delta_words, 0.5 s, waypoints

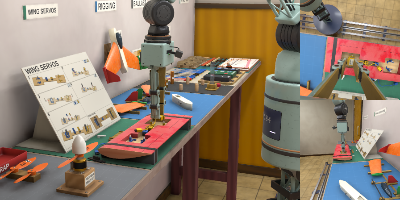R 28 421 1602, 0 100 0, -35 0 -94, 30. Base. Camera 504, 0 23 97, 100 0 0

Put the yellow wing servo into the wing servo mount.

R down 3 near 1 tipaway 0 close 4
